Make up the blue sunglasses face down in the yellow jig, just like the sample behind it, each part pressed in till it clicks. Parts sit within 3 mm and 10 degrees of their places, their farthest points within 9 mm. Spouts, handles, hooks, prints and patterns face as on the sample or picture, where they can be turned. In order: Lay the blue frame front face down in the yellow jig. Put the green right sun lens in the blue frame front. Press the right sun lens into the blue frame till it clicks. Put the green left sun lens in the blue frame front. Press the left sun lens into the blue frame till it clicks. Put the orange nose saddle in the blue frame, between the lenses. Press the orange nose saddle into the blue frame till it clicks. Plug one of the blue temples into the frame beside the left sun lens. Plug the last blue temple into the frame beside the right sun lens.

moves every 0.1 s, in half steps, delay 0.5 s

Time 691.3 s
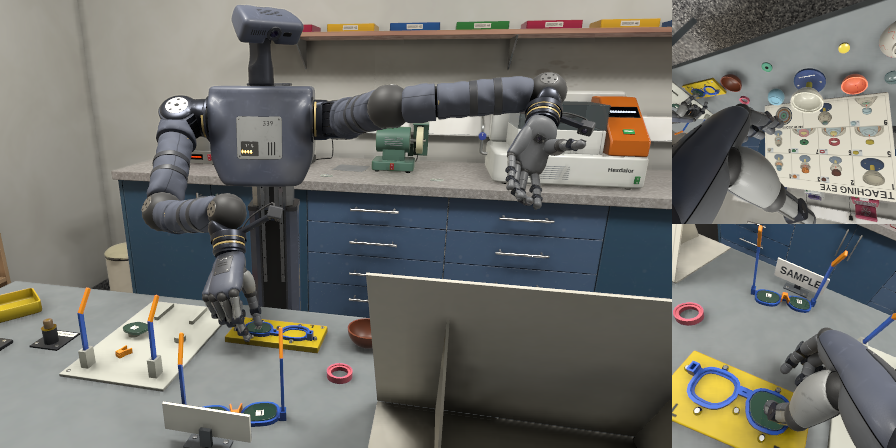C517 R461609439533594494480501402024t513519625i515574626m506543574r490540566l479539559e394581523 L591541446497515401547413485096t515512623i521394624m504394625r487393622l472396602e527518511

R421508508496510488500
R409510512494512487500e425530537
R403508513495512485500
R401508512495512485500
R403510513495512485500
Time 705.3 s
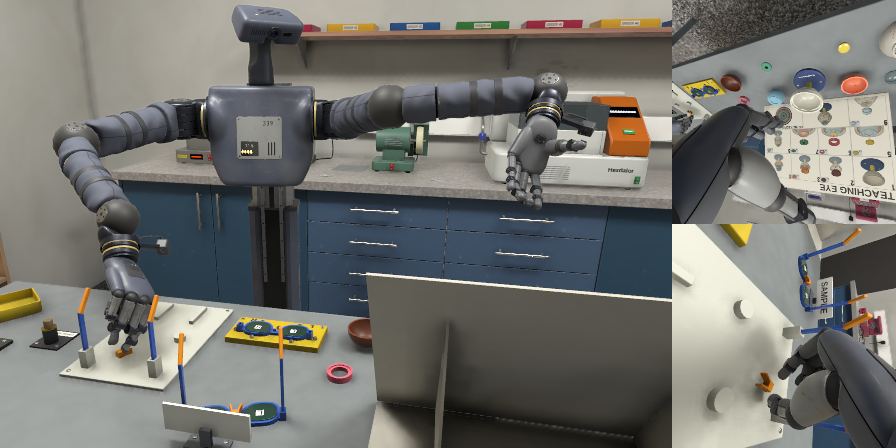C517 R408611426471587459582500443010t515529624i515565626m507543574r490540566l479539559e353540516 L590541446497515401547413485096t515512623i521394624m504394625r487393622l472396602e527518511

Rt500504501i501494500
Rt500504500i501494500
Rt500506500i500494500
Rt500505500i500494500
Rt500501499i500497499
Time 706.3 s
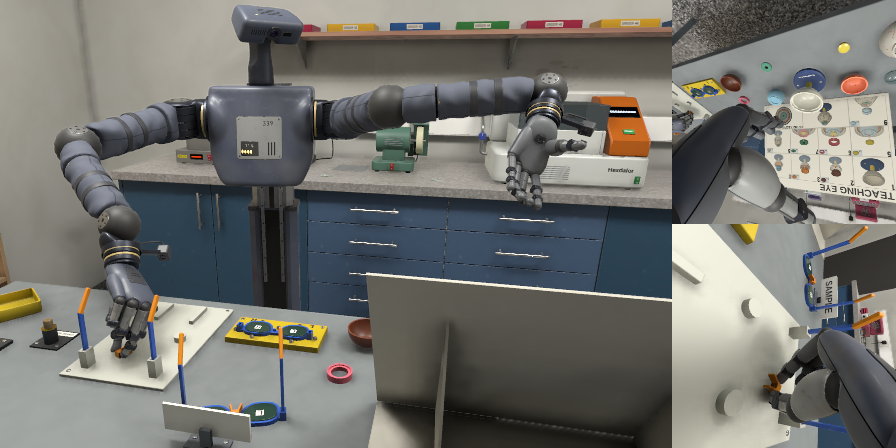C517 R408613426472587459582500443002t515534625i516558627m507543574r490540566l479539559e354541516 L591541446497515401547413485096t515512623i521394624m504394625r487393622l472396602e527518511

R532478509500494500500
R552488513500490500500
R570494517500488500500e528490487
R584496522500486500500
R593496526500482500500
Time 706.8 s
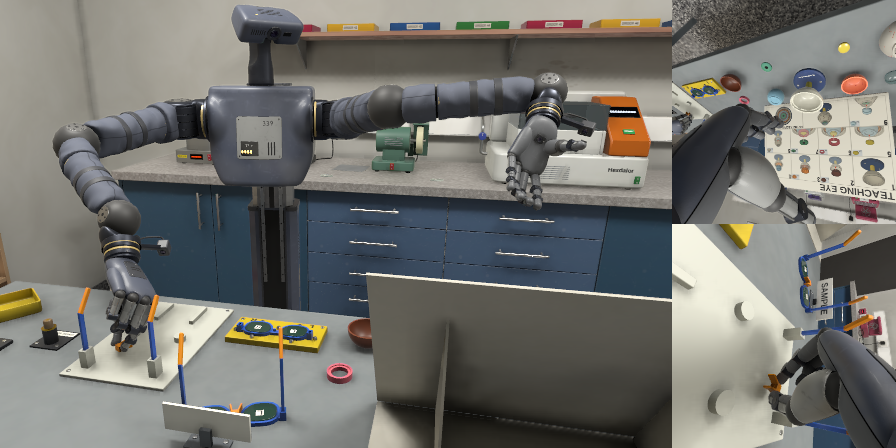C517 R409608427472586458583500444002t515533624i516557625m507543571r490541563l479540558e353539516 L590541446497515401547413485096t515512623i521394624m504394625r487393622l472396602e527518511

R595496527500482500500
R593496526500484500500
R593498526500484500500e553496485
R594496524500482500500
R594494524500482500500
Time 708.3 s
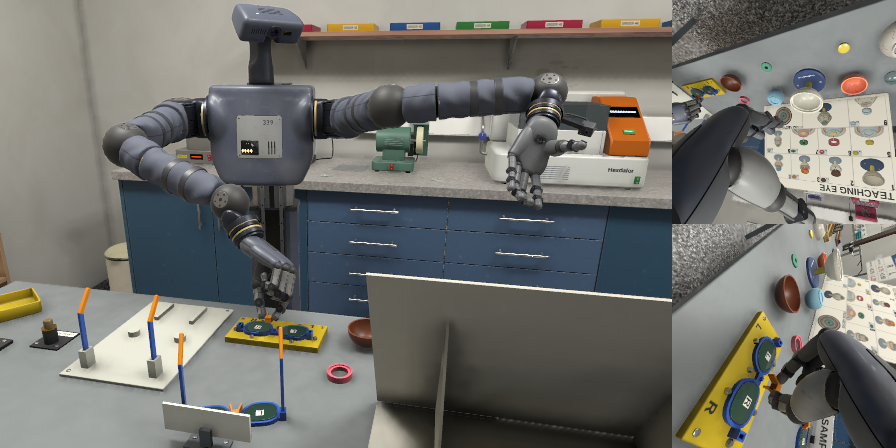C517 R471605443490586451598500480002t515533625i516557625m507543571r490541563l479540558e386540507 L591541446497515401547413485096t515512623i521394624m504394625r487393622l472396602e527518511

R503504499501502506500
R504508498502504508500
R503510499501502506500
R502510501t500503499i500498500l500500499
R499506502t500501500i500499500l500500499
Rt500499500i500501500l500500501
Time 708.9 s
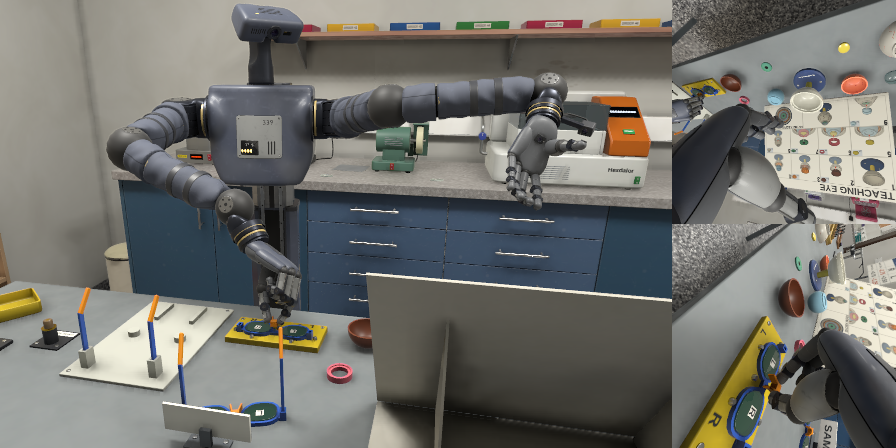C517 R471607443490586451598500480002t515533625i516557625m507543571r490541563l479540558e387541508 L590541446497515401547413485096t515512623i521394624m504394625r487393622l472396602e527518511

Rt500497500i500502499l500500501
Rt500496500i500503500
R500500500t500495500i499505500
R500500500t500498500i499505500m500500501r500500501
Rm500500502r500500502l500500501
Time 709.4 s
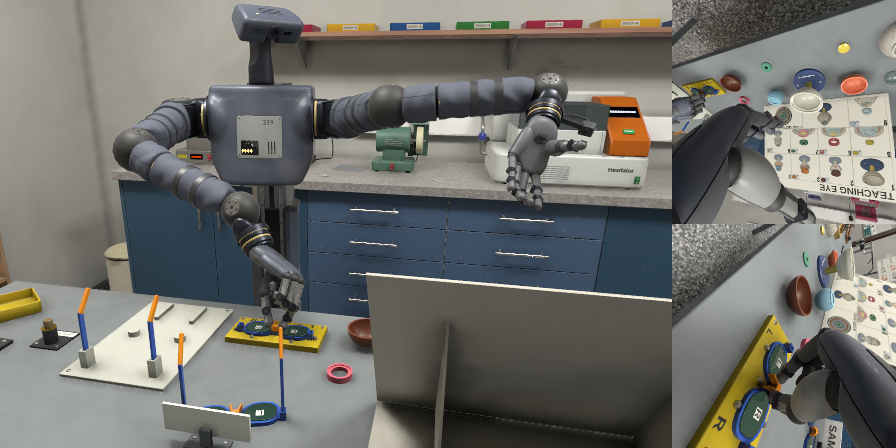C517 R472609443486586451598504478003t515533625i516558626m507543571r490541563l479540557e389541508 L591541446497515401547413485096t515512623i521394624m504394625r487393622l472396602e527518511

hold
Rm500500502
Rr500499501
Rl501499501
hold
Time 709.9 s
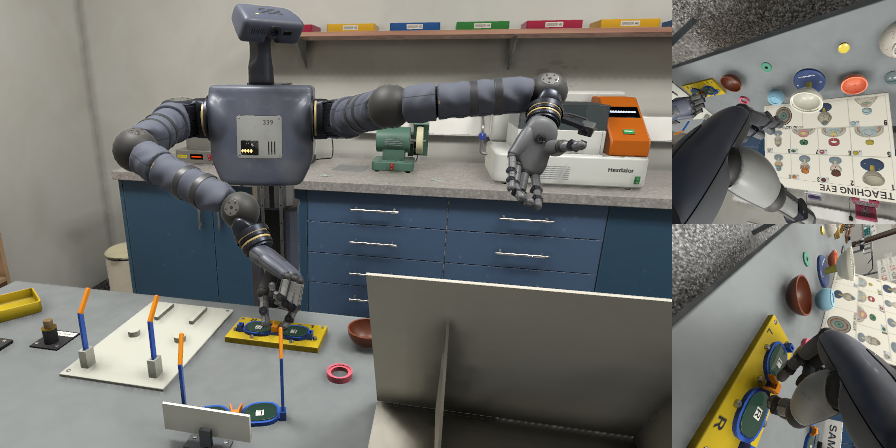C517 R472609443486586451598504478010t515528625i515563625m507543572r490541564l478540558e389541508 L591541446497515401547413485096t515512623i521394624m504394625r487393622l472396602e527518511

R500498500
R500492500
R500484500e499486497
R501482498507502500500e503482499
R503486495516502498500e512490500
R507490493523502494500t500501500
R510494492529500493500
R508498491533500493500
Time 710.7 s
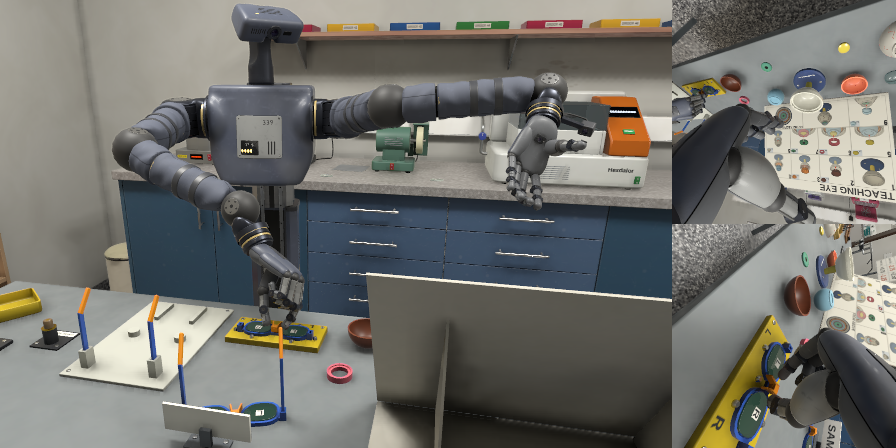C517 R472608443486586451598504478010t515529625i515564625m507543574r490540566l479539560e389540507 L590541446497515401547413485096t515512623i521394624m504394625r487393622l472396602e527518511

R508500491533502493500
R509502494529502493500
R508504496523500494500
R504512498514500497500
R501516498
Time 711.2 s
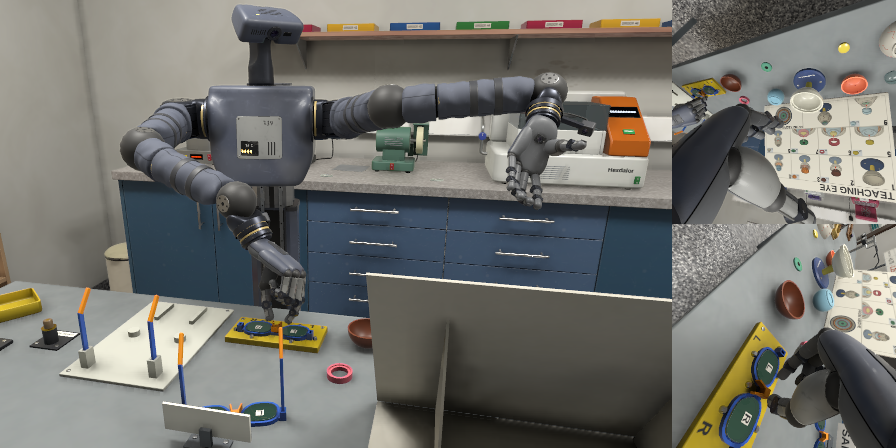C517 R474605442490596473597504478009t515529625i515564625m507543574r490540566l479539560e396542508 L590541446497515401547413485096t515512623i521394624m504394625r487393622l472396602e527518511

R498518499
R497522501
R498526499500500500500
R498532496t501499500
R498532496t502499500
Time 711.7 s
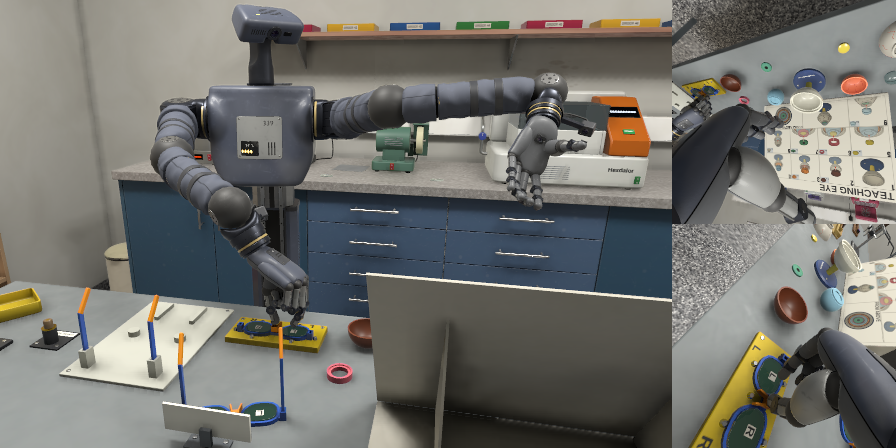C517 R476607441494599491598504478009t515529625i515564625m507543574r490540566l479539560e409546511 L591541446497515401547413485096t515512623i521394624m504394625r487393622l472396602e527518511

hold
Rt503500501
hold
hold
R497522498t503500501
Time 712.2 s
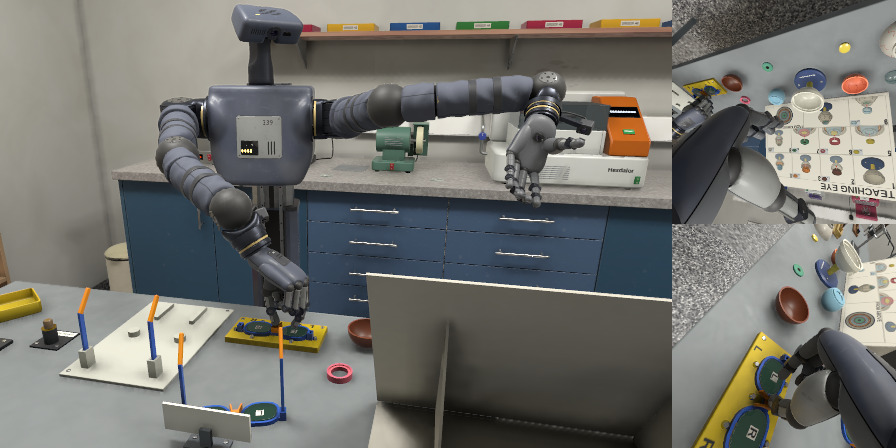C517 R476608442493599490598504478010t513529624i515564625m507543574r490540566l479539560e411547511 L590540447497515401547413486096t515512623i521394624m504394625r487393622l472396602e527518511

R497510498t504500501
R497488498
R497468498t504500501
R497460501t501500500
R498468503t498500500
R499484502
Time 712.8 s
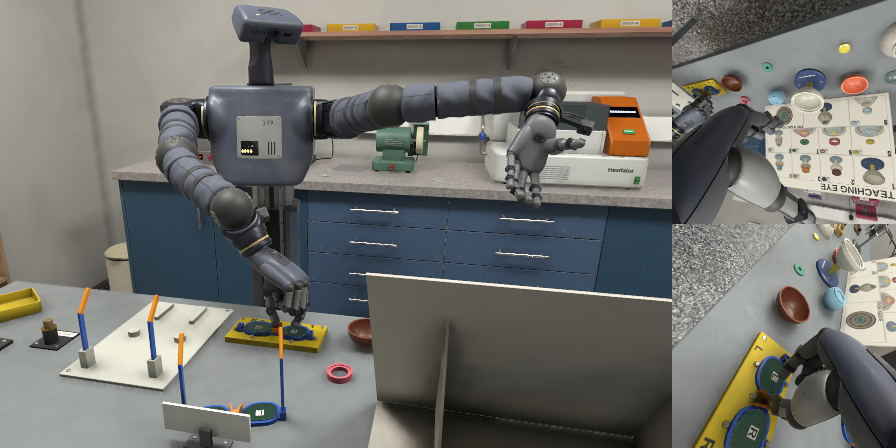C517 R476608442493599491598505478009t514529624i515564625m507543574r490540566l479539560e410546511 L590541446497515401547413485096t515512623i521394624m504394625r487393622l472396602e527518511

R501496498
hold
R500500500
hold
Rt499496501i500506502m499500505r500500501
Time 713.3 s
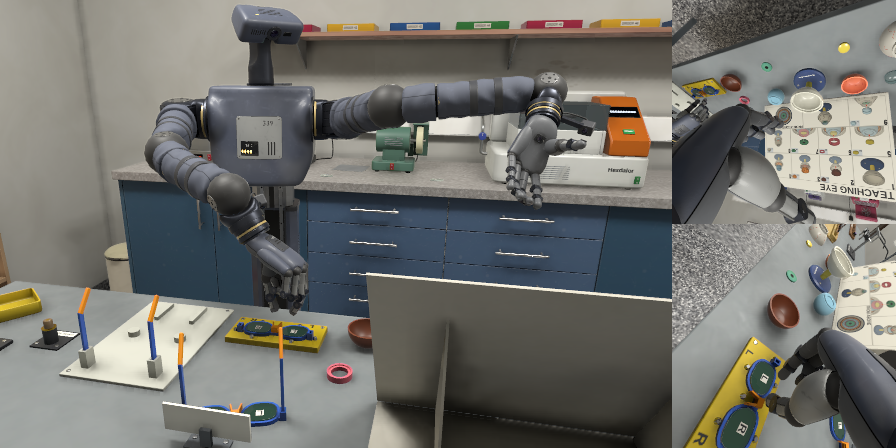C517 R476600442494599490598504478010t516529625i515564625m507543574r490540566l479539560e405543509 L590541446497515401547413485096t515512623i521394624m504394625r487393622l472396602e527518511

Rt499483502i500517502m499502520r499499514l500499504
Rt500469501i502529501m497522542r498511539l500501526
Rt500465497i504532497m497555544r496545553l497524546
Rt501475496i506522497m499553528r498560540l491558539
Ri504513497m501536508r499549515l491559517
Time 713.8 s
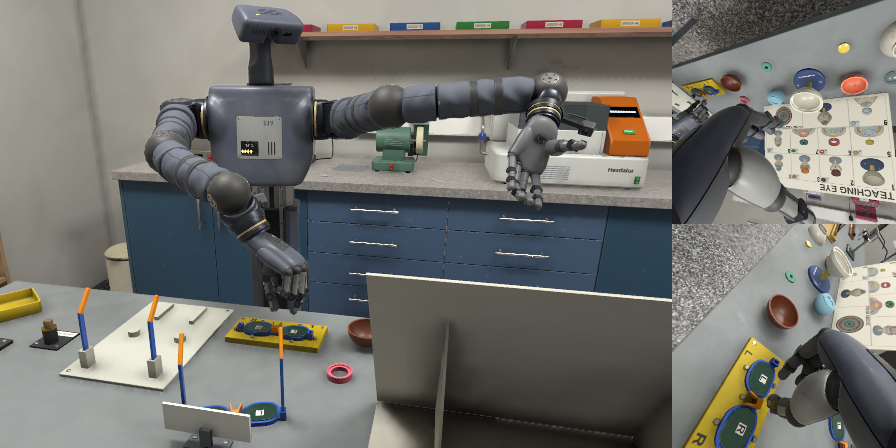C517 R476600442494599491598504478011t515528625i515566626m506543575r490540566l479539560e405543509 L591541446497515401547413485096t515512623i521394624m504394625r487393622l472396602e527518511

Ri502505499m501518500r501527500l496537497
Rr500513498l501516493
Rl501507496
R497500501t500503501i500496501m500495500r500497499l500495502
R490500501497500501500t500511501i500488501m500488500r500489500l500489505
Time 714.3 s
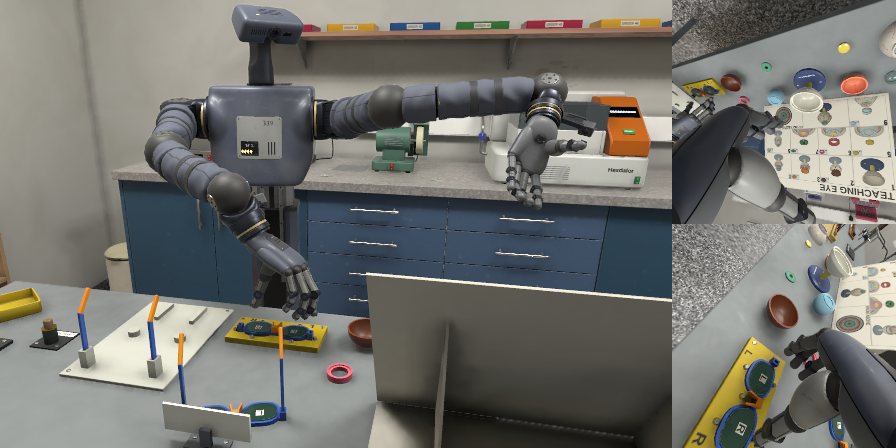C517 R476601441494599491598504478096t515489624i520604625m504597626r487594624l472588609e405543509 L591541446497515401547413485096t515512623i521394624m504394625r487393622l472396602e527518511

R478500500492500502500i500487501m500488500r500489500l500488504
R460502500483498503500t499512500i500488500m500488500r500489500l500487501
R440504501478496505500t499511500i500489500m500488500r500489500l500489500e406490493
R421504500472496506500t500513500i500489500m500488500r500489500l500490500e394480497
R408504502467496507500t500512500i500489500m500488500r500488500l500489500
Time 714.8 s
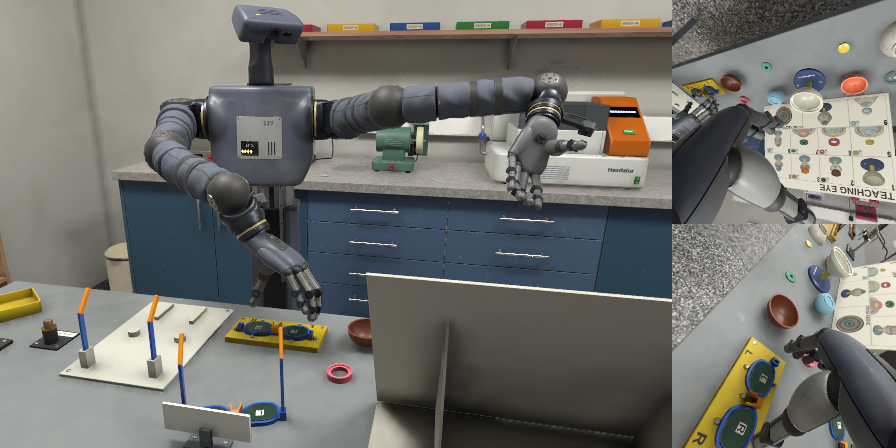C517 R474601441493599489598504478087t516495625i521597626m504598625r488598622l473591609e404543509 L591541446497515401547413485096t515512623i521394624m504394625r487393622l472396602e527518511

R402506503464494507500t500511500i500488500m500488500r500488500l500489500
R402506503464494507500t500510500i500488500m500488500r500488500l500491500
R404508504464494507500t500510500i500488500m500488500r500488500
R404508504463494509500t500510500i500494500r500489500
R403508501465494510500t500510500i500494500m500494500r500494500
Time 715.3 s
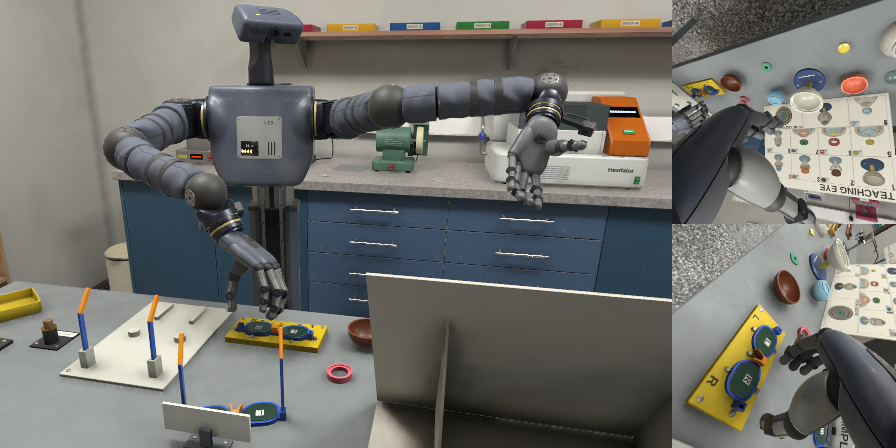C517 R457601440489594466598504480054t515512624i521581626m504581626r488583622l473574609e378540508 L591541446497515401547413485096t515512623i521394624m504394625r487393622l472396602e527518511

R402508500466494508500t500501499m500498499r500496500
R402508500464496507500t500501499i500495499m500497499
R403508498463496509500t500501500i500499500m500499500
R411508489466496508500t500504500i500499500
R422506477471496507500
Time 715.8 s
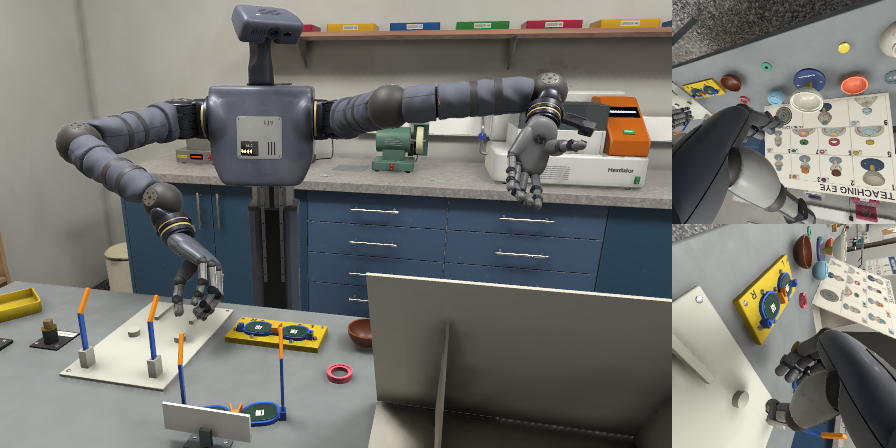C517 R430603439486575436599505484024t515527625i521566626m504565626r488565622l472566609e351541517 L591541446497515401547413485096t515512623i521394624m504394625r487393622l472396602e527518511

R440504463481496504500t500502500
R461502453489498502500t500501500i500499500m500499500
R479502460i500501500
R492500473
R499498487499500502500
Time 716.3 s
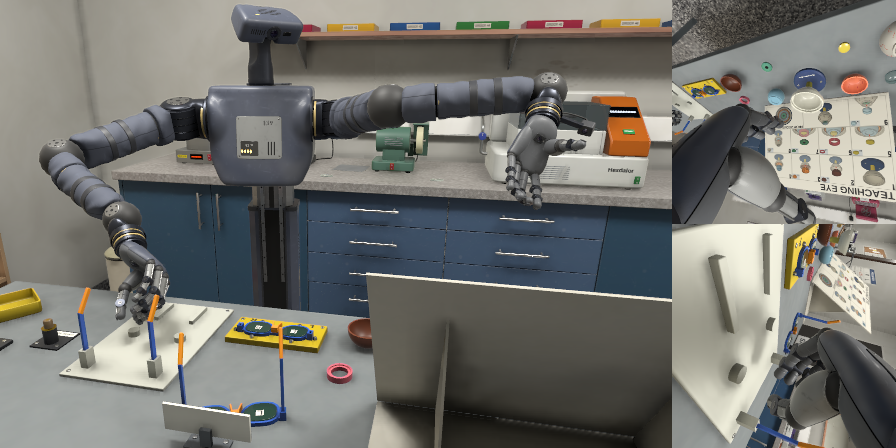C517 R403604435485549414599507486018t515530624i521562625m504563625r488563622l472565609e334552532 L590541446497515401547413485096t515512623i521394624m504394625r487393622l472396602e527518511

R499498497
hold
hold
R500500493
R497500486
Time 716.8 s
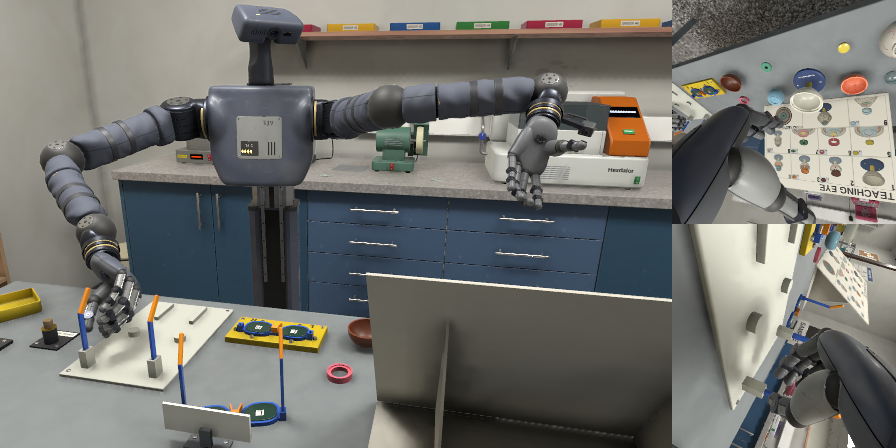C517 R399604427485545412599507487017t515531624i521563625m504562625r488563622l472565609e336551530 L591541446497515401547413485096t515512623i521394624m504394625r487393622l472396602e527518511

R496500481
R494500480
R494500480
R497500483500502500500
R498498492
hold
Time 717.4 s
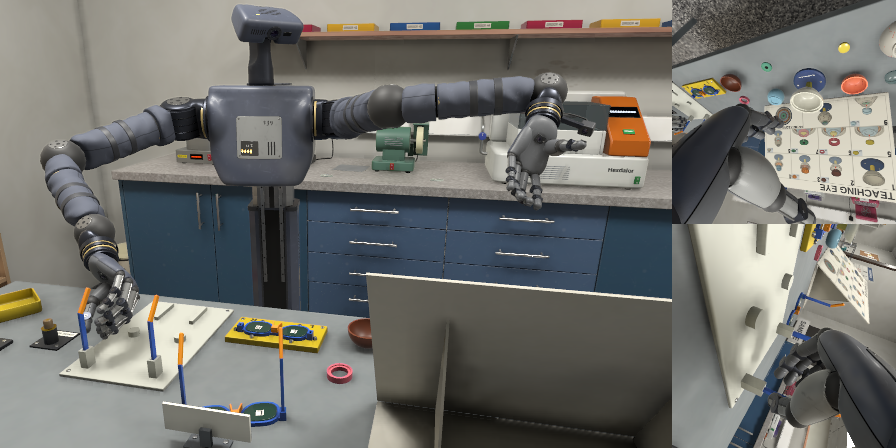C517 R398604424485545412599508487017t515531624i521563625m504562625r488563622l472565609e337550528 L590541446497515401547413485096t515512623i521394624m504394625r487393622l472396602e527518511

hold
Rt500504500i500495500m500495500r500494500l500494500
R500500500
Rt500504500i500494500m500495500r500494500l500494500
Rt500503500i500494500m500495500r500494499l500494500
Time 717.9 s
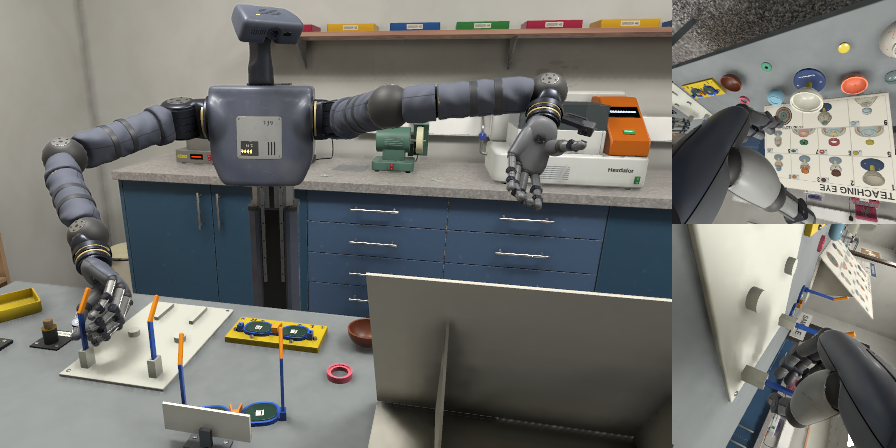C517 R397604421484545412599507486017t515531624i521563625m504562625r488563622l472565609e339549526 L591541446497515401547413485096t515512623i521394624m504394625r487393622l472396602e527518511

Rt500503500i500494500m500495500r500494500l500494500
Rt500503501i500494500m500495500r500495500l500495500
Rt500504500i500499499m500496499
Rt500501500i500496499m500499500r500496500l500496500
Rt500503498i500496498m500499499r500496500l500496500
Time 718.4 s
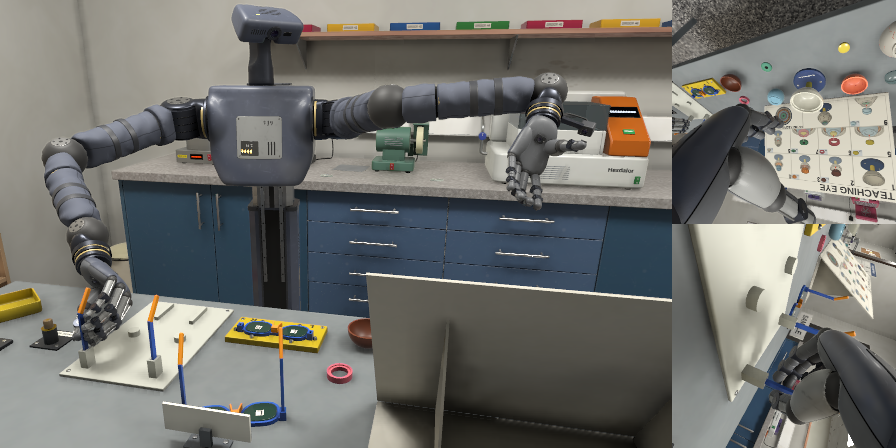C517 R397604421484545412599507486006t515535624i521557626m504556626r487556622l472558610e339549526 L591541446497515401547413485096t515512623i521394624m504394625r487393622l472396602e527518511

hold
R497496501r500498499
R497486501r500498499
R497470501
R499454502
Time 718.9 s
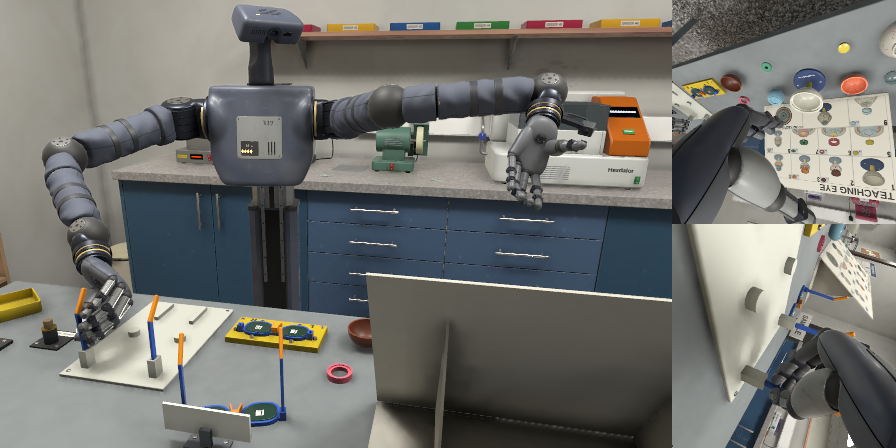C517 R398604421484545412599507486002t515537625i521554626m504553626r487550622l472551610e339549526 L591541446497515401547413485096t515512623i521394624m504394625r487393622l472396602e527518511

R505450503
R516462508
R532478514501500498500
R549490520
R568498528
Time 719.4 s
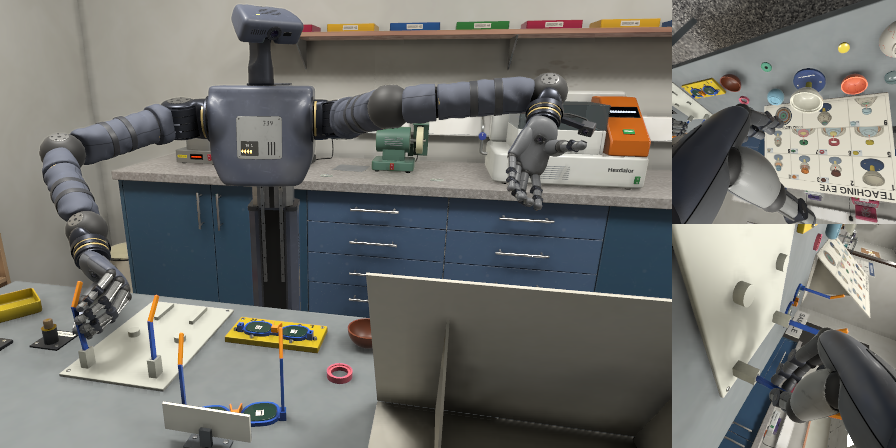C517 R397598421484545412599507486002t515536624i521554626m504552625r487548622l472549610e338544526 L590541446497515401547413485096t515512623i521394624m504394625r487393622l472396602e527518511

R583500533e524522485
R592502534502500501500e532520480
R598502533e541526477
R599502527e547526476
R598502522
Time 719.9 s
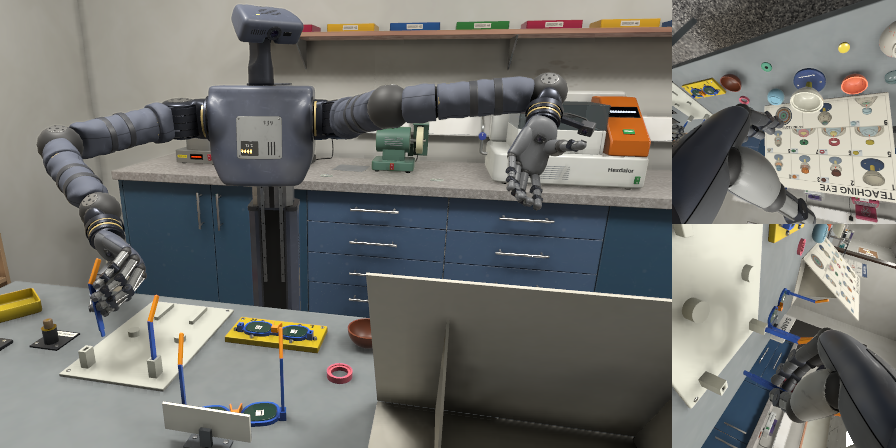C517 R408592426485546412599507486002t515536624i521554626m504552625r487548622l472549610e339544525 L590541446497515401547413485096t515512623i521394624m504394625r487393622l472396602e527518511

R600500516
R602500512
R602500512501498498500
R600502511e580510476
R600500511e586506478
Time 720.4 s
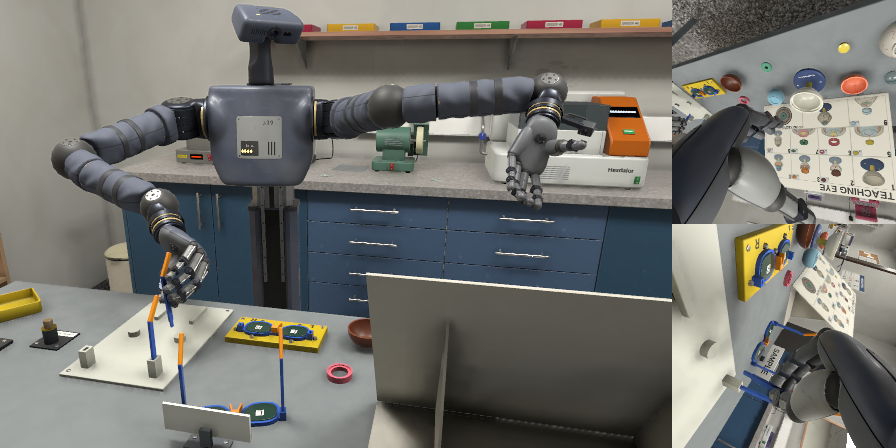C517 R434593434484546413599507486002t515536624i521554626m504552625r487548622l472549610e352550518 L590541446497515401547413485096t515512623i521394624m504394625r487393622l472396602e527518511

R600500511e588506483
R596500511
R590500512
R575502509
R558506507
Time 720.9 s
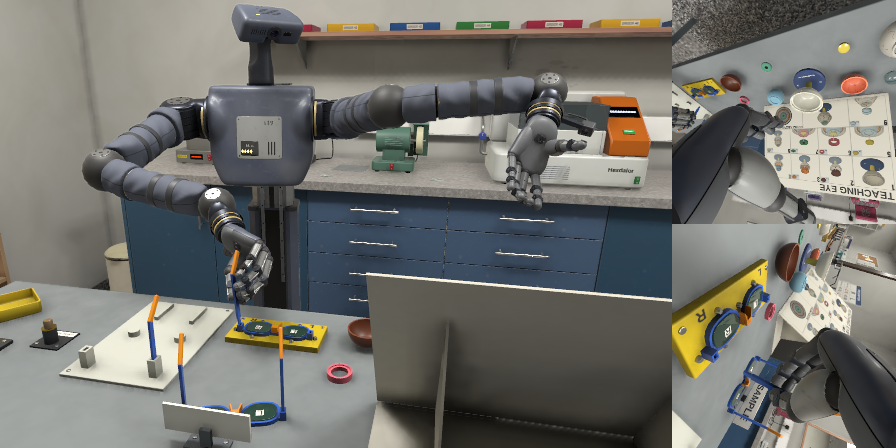C517 R463593437485547413599507487002t515536624i521554626m504552625r487548622l472549610e374554512 L590541446497515401547413485096t515512623i521394624m504394625r487393622l472396602e527518511

R536508504
R518514502
R504514501
hold
hold
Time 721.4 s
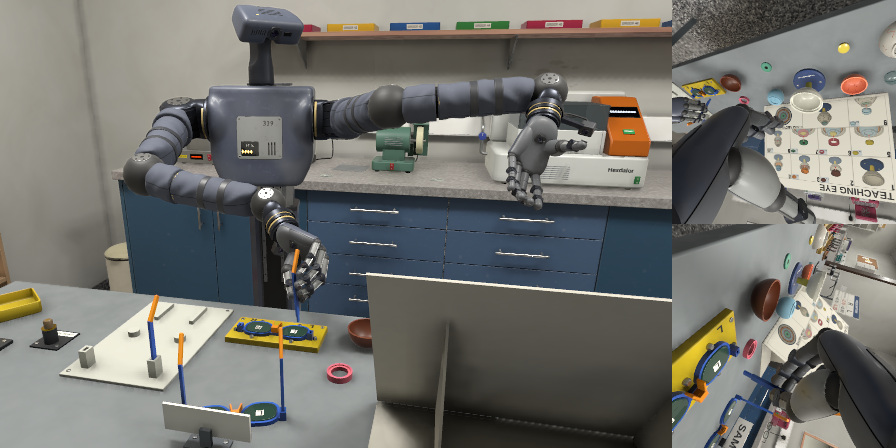C517 R487594440485547413599507487002t515536624i521554626m504552625r487548622l472549610e395556511 L591541446497515401547413485096t515512623i521394624m504394625r487393622l472396602e527518511

hold
hold
hold
R500502500498494503500
R502504501497490508500
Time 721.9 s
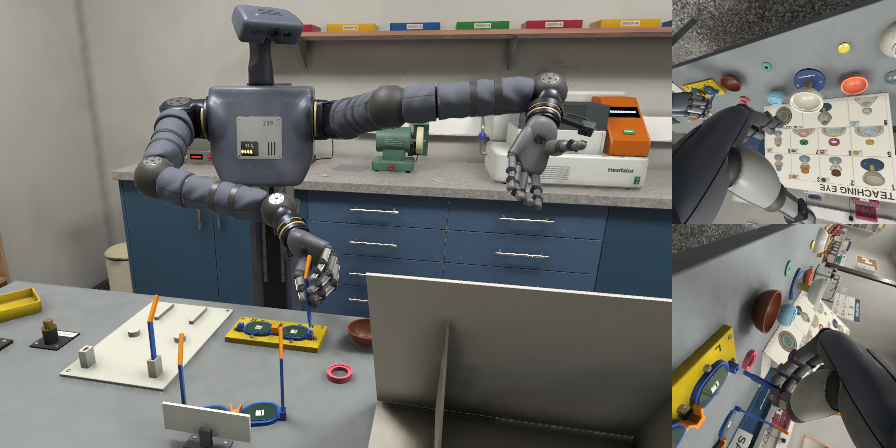C517 R488596440485547413599507487002t515536624i521554626m504552625r487548622l472549610e397557512 L591541446497515401547413485096t515512623i521394624m504394625r487393622l472396602e527518511

R502504501496488509500
R502506501497486508500
R502508501e496508502
R500510500e501518506
R502512501e503516507
R502512501e504512505
R500512500
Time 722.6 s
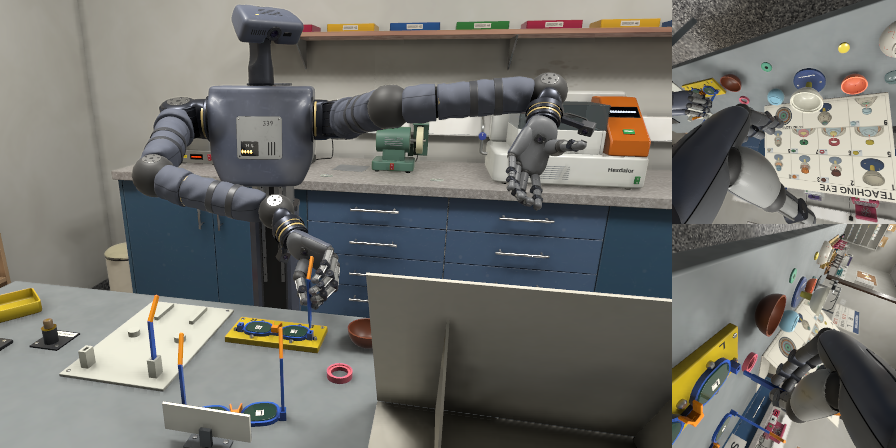C517 R488597440491544411599513496002t515536624i521554626m504552625r487548622l472549610e396556511 L591541446497515401547413485096t515512623i521394624m504394625r487393622l472396602e527518511

R500512500
hold
R499502502
hold
hold
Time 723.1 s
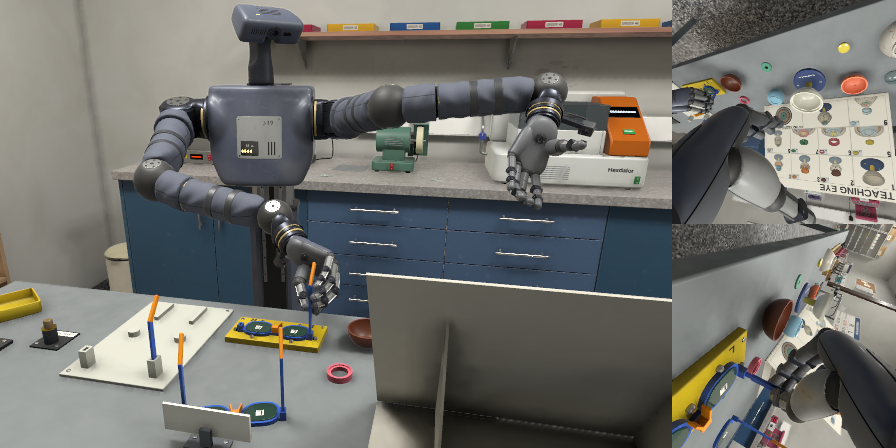C517 R489600440491544411599513497001t515536624i521553626m504552625r487548622l472549610e397560512 L591541446497515401547413485096t515512623i521394624m504394625r487393622l472396602e527518511

R498506499t500507498i500496499r501498499
R497510498t501516495i499491497m500497498r501497499
R496514499t503525490i499486495m500494497r501496498
R496520499t504529487i499484493m500493497
R495524497501500498500i499483493r501495497
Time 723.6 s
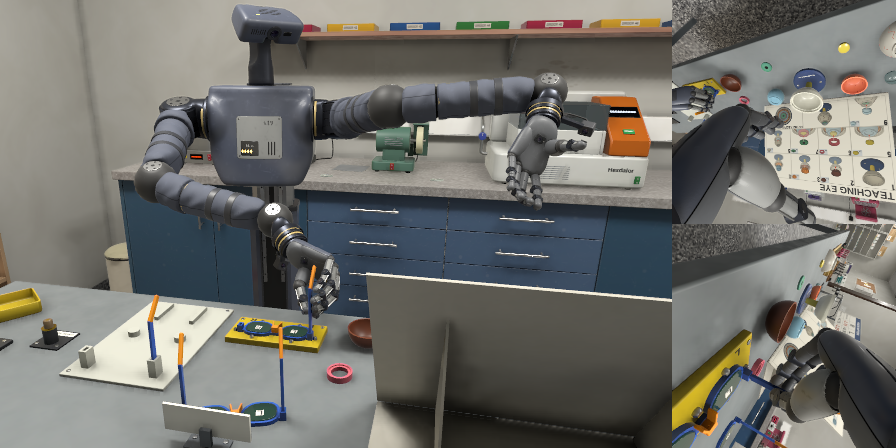C517 R489601440491544411599513497001t515536624i521553626m504552625r487548622l472549610e397560513 L591541446497515401547413485096t515512623i521394624m504394625r487393622l472396602e527518511

R493526496
R492526494t506528487i494489495m501492496r502493497
Rt506528487m501493496r502495498
hold
Ri498487494
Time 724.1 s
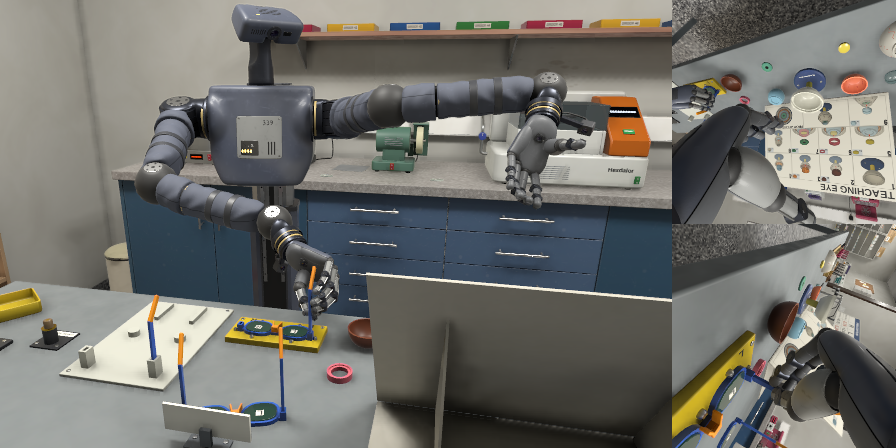C517 R489603440493543410599511497000t513538624i526547624m503551625r487549622l472549610e397562513 L590541446497515401547413485096t515512623i521394624m504394625r487393622l472396602e527518511

hold
R495516497
R496512499i497489494
R497510501500500500500
R497508501t507521492i496492496m501494497r501496498
R497506501t502507498i498500500m500498499r500498499
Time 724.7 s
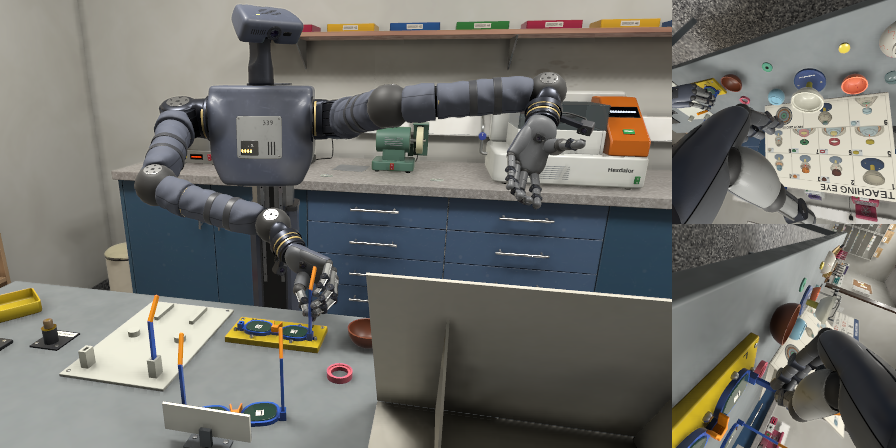C517 R488603440493543410599511497000t510539623i522548625m503552625r487549623l472550610e396562513 L590541446497515401547413485096t515512623i521394624m504394625r487393622l472396602e527518511

Rt500499500i500504502m500500499r500501500l500501500
Rt500497500i502505501m500501499r500502500l499502500
Rt501496500i502507501m500502499r500503500l500503500
Rt501496500i502508502m500504500r501504499l500505500
Rt503493500i501513501m500509500r501510499l501513500
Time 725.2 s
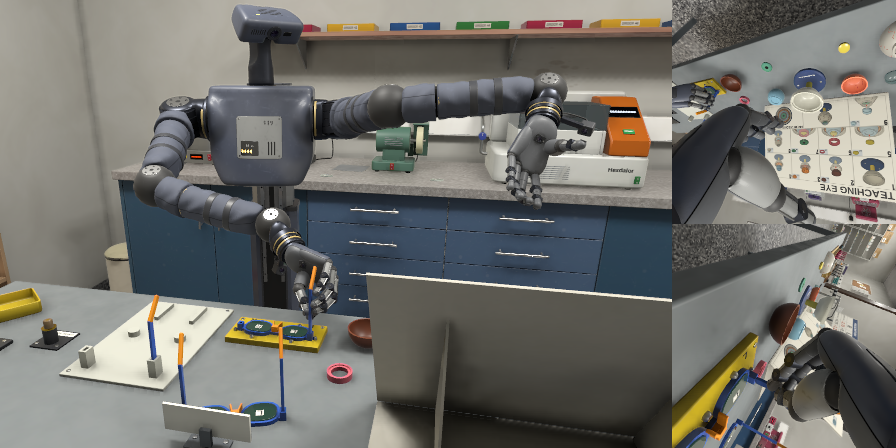C517 R488603441493543410599511498000t510539623i524544623m503553625r487550623l472550610e395563513 L590541446497515401547413485096t515512623i521394624m504394625r487393622l472396602e527518511

Rt503496501i499511501r501508499l500510500
Rt503498501i498508500m501505500r500508500
Rt502500501l501504499
R501500503t502500500i497502500
R502498511
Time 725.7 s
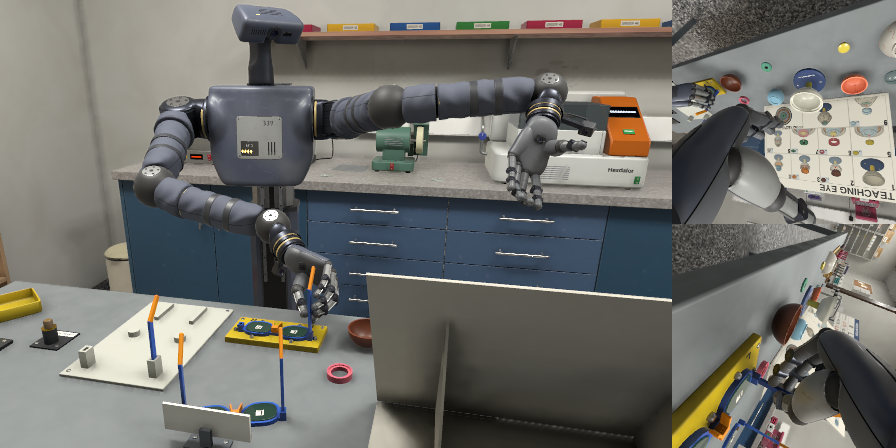C517 R488604441493543410599512497005t510534623i525552625m503557625r488554622l472554610e396563514 L591541446497515401547413485096t515512623i521394624m504394625r487393622l472396602e527518511

R503498521
R508498539
R510496554
R504496555
R496498543500502500500
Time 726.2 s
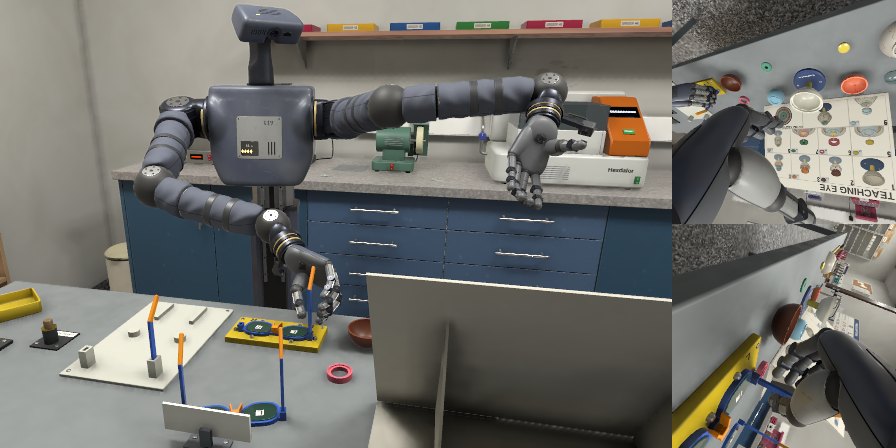C517 R488604441493543410599511497017t514531624i522563625m504563625r488564622l473565609e395563514 L591541446497515401547413485096t515512623i521394624m504394625r487393622l472396602e527518511

R478500522
R457500500501502498500e461496498
R436500481501504498500
R420502469501504498500
R410502462501504498500
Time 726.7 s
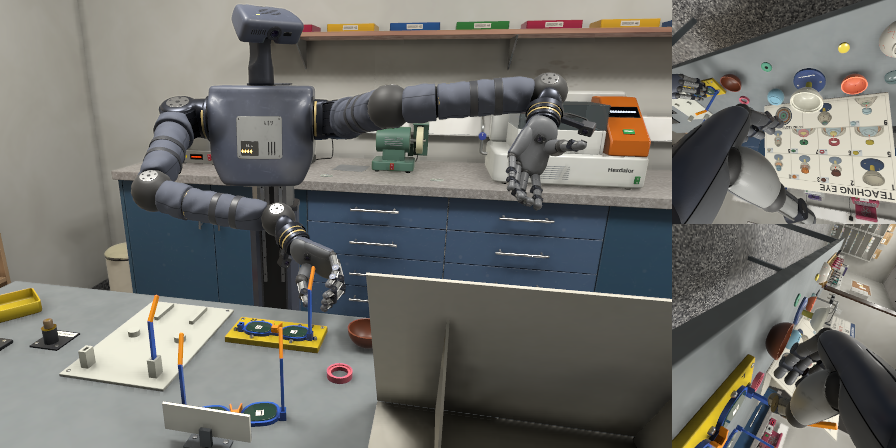C517 R489603453493543410599511497017t515531624i521563625m504563625r488564622l473566609e392567515 L591541446497515401547413485096t515512623i521394624m504394625r487393622l472396602e527518511

R404500461501506498500
R402500459499506497500
R403502458499504497500e433482511
R402502459501504498500
R403500458501506498500
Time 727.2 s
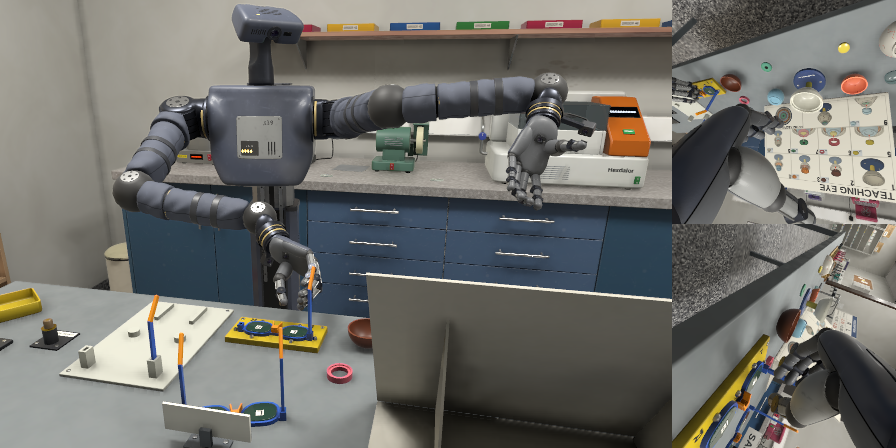C517 R474603450490544411599510494017t515531624i521563625m504563625r488564622l473566609e377566515 L591541446497515401547413485096t515512623i521394624m504394625r487393622l472396602e527518511

R408502454501506498500
R417502448501504498500
R439500443
R462498441500502500500
R481500456
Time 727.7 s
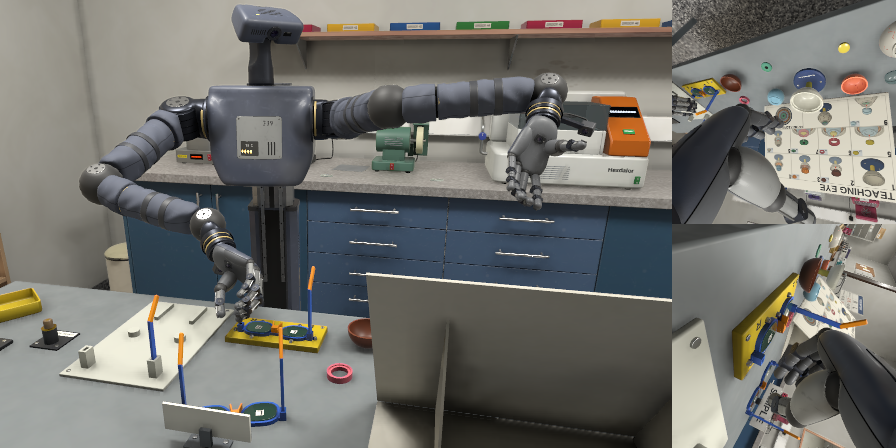C517 R446604438487544411599508490017t515531624i521563625m504563625r488564622l473566609e358561519 L591541446497515401547413485096t515512623i521394624m504394625r487393622l472396602e527518511

R493500474
R498500489
R499498497
hold
hold
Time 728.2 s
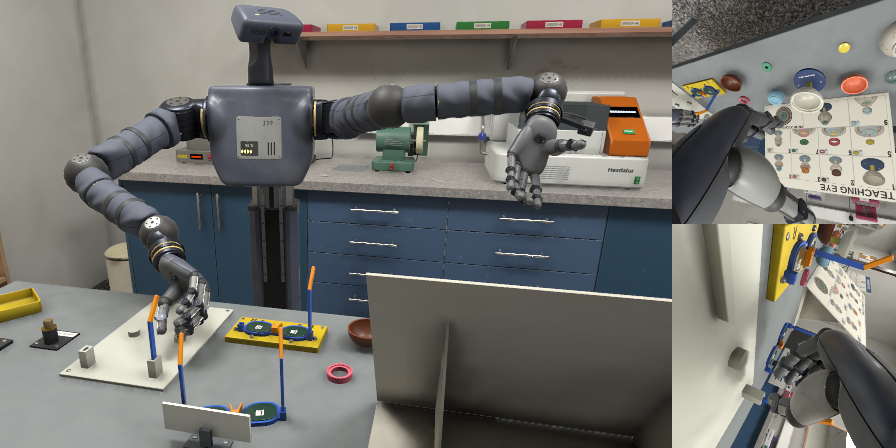C517 R429604423485545412599507487017t515531624i521563625m504563625r488564622l473566609e356556518 L590541446497515401547413485096t515512623i521394624m504394625r487393622l472396602e527518511

R499500494
R497498486
R494498480
R495500478
R496500481
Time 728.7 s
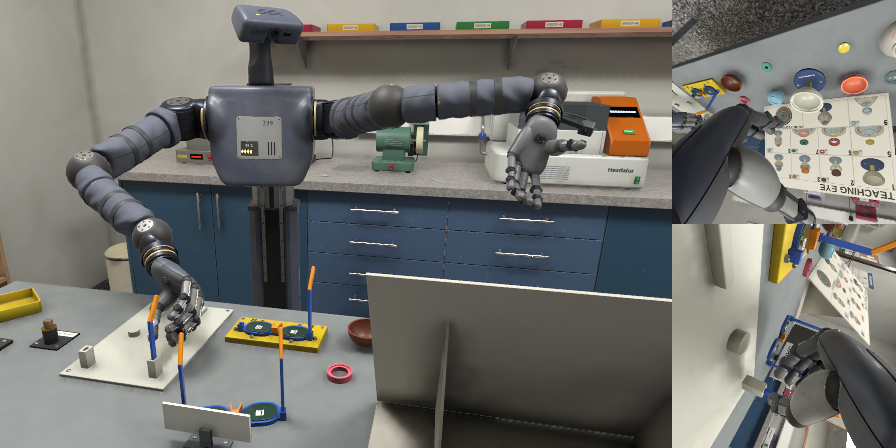C517 R429604421485545412599507487017t515531624i521563625m504563625r488564622l473566609e357556518 L590541446497515401547413485096t515512623i521394624m504394625r487393622l472396602e527518511

R497498483
R497500491
hold
R500500500498500499500
Rt500504500i500496500m500497500r500495499l500497500
